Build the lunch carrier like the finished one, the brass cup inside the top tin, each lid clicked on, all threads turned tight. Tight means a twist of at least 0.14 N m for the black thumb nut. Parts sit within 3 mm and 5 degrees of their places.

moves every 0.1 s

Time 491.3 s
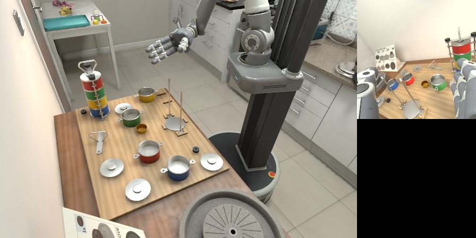C540 R491603488445513418427541555152t500408676i530590678m500590678r470590678e568504530

hold
Ri500503499r500503499
Ri500513494r500513494
Ri500520490r500520490
Ri500527483r500527483
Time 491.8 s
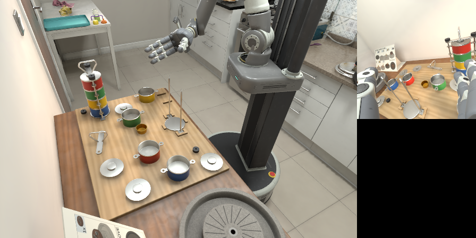C540 R491603488445513418427541555152t500408676i530606671m500590678r470606671e568504530

Ri500521485r500521485
Ri500514489r500514489
Ri500507494r500507494
hold
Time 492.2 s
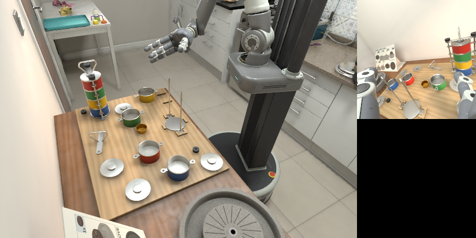C540 R491603488445513418427541555152t500407676i530624658m500590678r470624658e568504530

hold
R500498500
R500492500e500492500
R500485500e499485501
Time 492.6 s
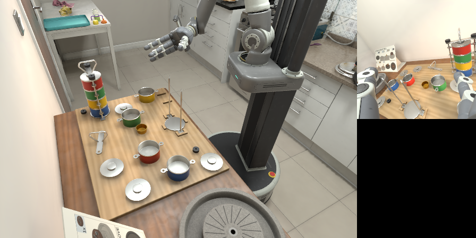C540 R491600488445513418427541555152t500407676i530624657m500590678r470624657e569503530

R500479500e500480500
R500475500e504477496
R500475500e504477497
R500477500e502479499
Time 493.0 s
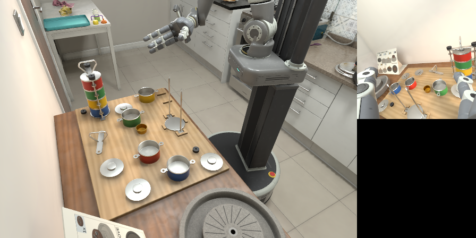C540 R491590488445513418427541555152t500407676i530624657m500590678r470624657e570493529

R500480500e500480500
R500481500e499481501
R500481500e498481501
R500481500e498480501
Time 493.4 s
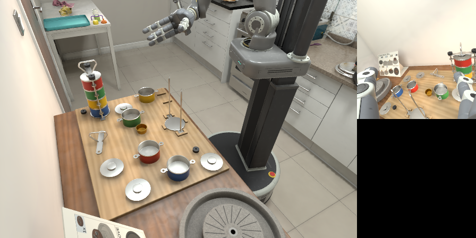C540 R491581488445513418427541555152t500407676i530624657m500590678r470624657e570484529

R500480500e500480501
R500480500e500480501
R500483500e496481503
R500490500e493486505
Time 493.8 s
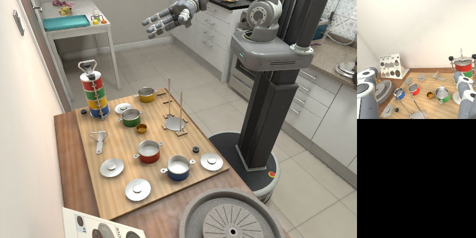C540 R491573488445513418427541555152t500407676i530624657m500590678r470624657e569476530

hold
hold
hold
hold
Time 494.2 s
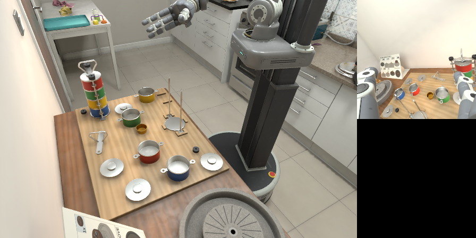C540 R491573488445513418427541555152t500407676i530624657m500590678r470624657e568474531

R500499500
R498500496502500500500t500506500m500494500
R491503484507500501500t500512500m500488500
R485506472513500502500t500511500m500489500
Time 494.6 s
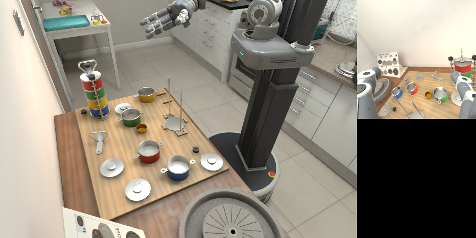C540 R488574484445519419427536558141t500416677i530624657m500581679r470624657e569474528

R484509466517500503500t500510499m500490499
R486510466519500503500t500508499m500490499
R488510467519499503500t500507500m500489500
R490510468519499502500t500506500m500488500
